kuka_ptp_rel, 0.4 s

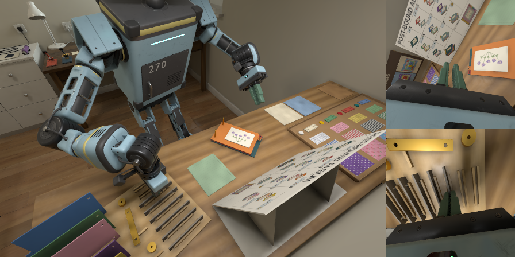R joints 64 51 -44 98 61 -101 -57, 488 -360 36, 0 -5 -100, -100 -1 0, 3. L joints 62 40 -45 128 -151 72 -29, 531 127 184, 76 -36 -54, -62 -13 -78, 10. Torso joints 456. Base. Camera 803 -449 600, -55 47 -69, 67 74 -3

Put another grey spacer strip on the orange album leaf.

R: PTP_REL {A1 -0.40, A2 1.37, A3 1.78, A4 8.78, A5 -1.34, A6 0.86, A7 4.76}
R: GRIP(0.0)
L: PTP_REL {A1 -0.05, A2 0.07, A3 0.04, A4 0.14, A5 -0.01, A6 0.03, A7 0.05}
